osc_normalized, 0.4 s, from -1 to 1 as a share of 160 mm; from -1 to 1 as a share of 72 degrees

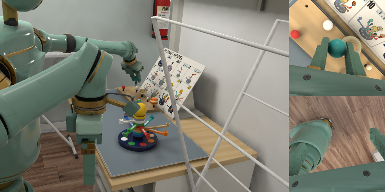R 338 -367 245, 0 0 -100, 0 -100 0, 110. L 559 581 121, 33 37 -87, 75 -66 0, 28. Base. Camera 353 -890 601, 16 92 -36, 99 -15 7

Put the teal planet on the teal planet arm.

[0.000, 0.000, 0.000, 0.000, 0.000, 0.000, -1.00, 0.030, -0.680, -0.007, 0.000, 0.000, 0.000, 0.99, 0.000, 0.000, 0.000]
